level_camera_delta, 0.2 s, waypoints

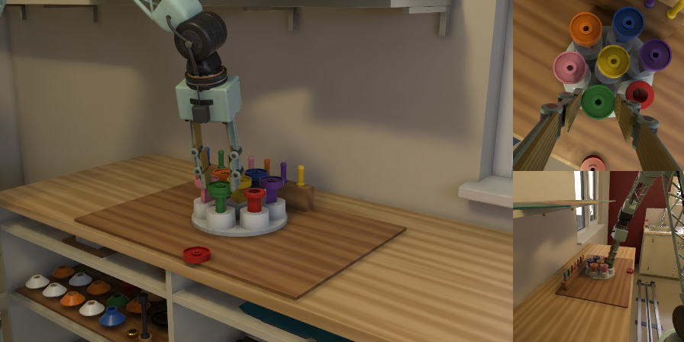R -86 405 1384, 8 97 24, 95 0 -33, 58. Base. Camera 1423, 0 27 96, 100 0 0

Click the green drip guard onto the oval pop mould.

R500506500500500500490 B500500500
